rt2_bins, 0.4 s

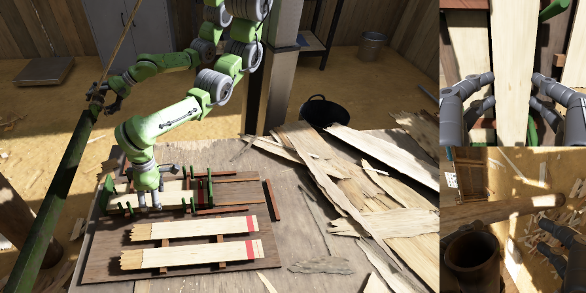R 611 -14 818, 87 4 -50, -50 -2 -87, 72, tips 18 -46 146, 18 42 146, -18 42 146, -18 -45 146. L 462 481 769, 1 1 -100, 23 97 1, 46, tips 18 31 146, 18 -31 146, -18 -31 146, -18 31 146. Base. Camera 413 994 1438, -21 -69 -69, -95 30 0

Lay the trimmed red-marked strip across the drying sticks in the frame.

0 128 128 128 128 128 128 111 128 128 128 128 128 128 128 128 128 128 128 128 128 128 127 128 128 128 158 128 134 129 128 120 129 128 120 129 128 136 129 128 128 128
